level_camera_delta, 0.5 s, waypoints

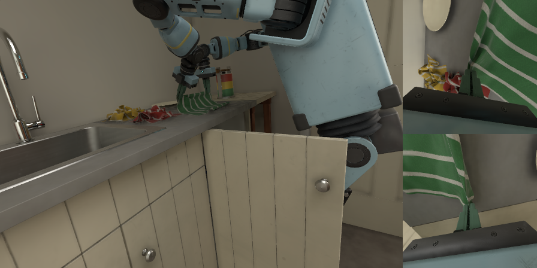R 26 81 1204, 4 100 8, -81 -1 58, 3. L -110 74 996, -42 81 41, 68 57 -46, 2. Base. Camera 1064, -3 26 96, 99 12 0

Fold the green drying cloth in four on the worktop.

R494506510500500500497 L494522510498500496498 B500500500
